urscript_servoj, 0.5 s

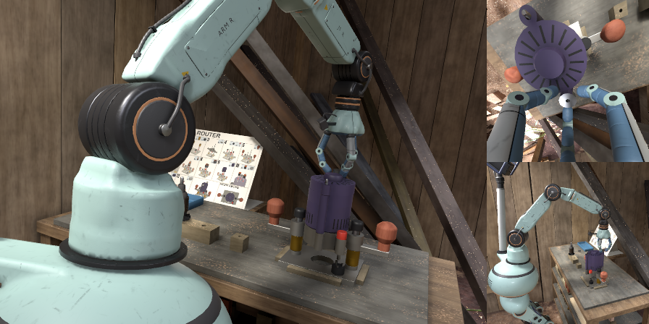R joints 36 30 83 5 60 -58, 445 -325 252, 0 0 -100, 94 34 0, 34, tips 0 -25 146, 21 12 147, -22 12 146. Torso joints 277. Base. Camera -511 -214 422, 97 13 -18, 15 -98 9
servoj([0.6280, 0.5258, 1.4531, 0.0878, 1.0553, -1.0126])
rq_move(194)
set_thumb([0.000, -0.025, 0.146])
set_index([0.021, 0.012, 0.147])
set_middle([-0.022, 0.012, 0.146])
set_torso([0.277])
set_base([0.000, 0.000, 0.0000])

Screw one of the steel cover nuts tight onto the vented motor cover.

servoj([0.6289, 0.5239, 1.4564, 0.0901, 1.0519, -2.1262])
set_middle([-0.021, 0.012, 0.146])
